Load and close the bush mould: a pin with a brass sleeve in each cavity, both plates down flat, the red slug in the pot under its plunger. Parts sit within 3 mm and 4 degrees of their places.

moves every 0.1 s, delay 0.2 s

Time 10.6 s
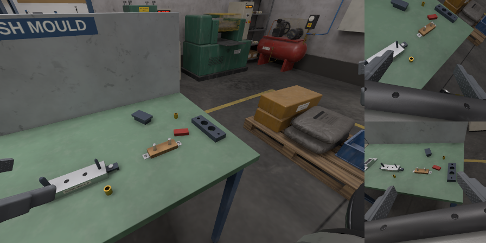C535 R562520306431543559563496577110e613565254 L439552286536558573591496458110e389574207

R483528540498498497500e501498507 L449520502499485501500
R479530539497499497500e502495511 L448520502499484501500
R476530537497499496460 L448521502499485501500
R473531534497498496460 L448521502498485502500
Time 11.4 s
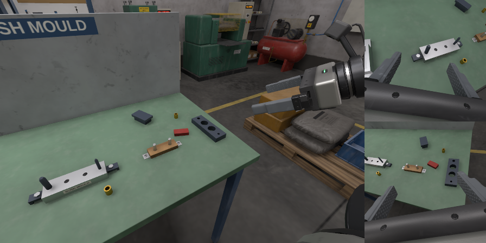C535 R542545337432554550558497581110e616556265 L395569288500561579600497502084e393576185

R460530519497499497460e499474536 L450520501498485501500
R458529516497498497468 L456520502499486501500
R457528514497498497500 L462520502499488500500e504508507
R456528511497498497500 L468522504499491500500
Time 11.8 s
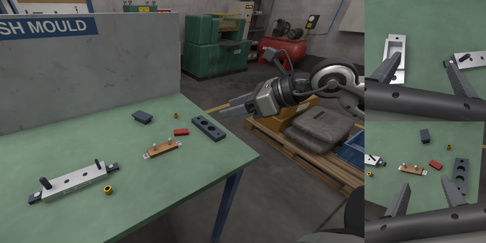C535 R525559346434559546556498583039e616545281 L372578288482563575597499524084e394578184

R454527507498499497500 L474524506499493501500
R453525502498499497500 L483520505500495501500
R452523497497499498500 L492514504500498500500
R455523495498499499500 L498507502
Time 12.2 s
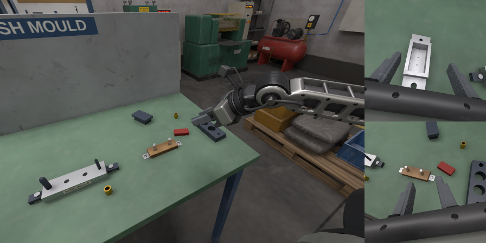C535 R506571350436564542553498585038e605530302 L359588290472564571593500537084e396581188

R459523496498499499500 L499501501
R465523498498499499500
R471524499499499499500
R481520501
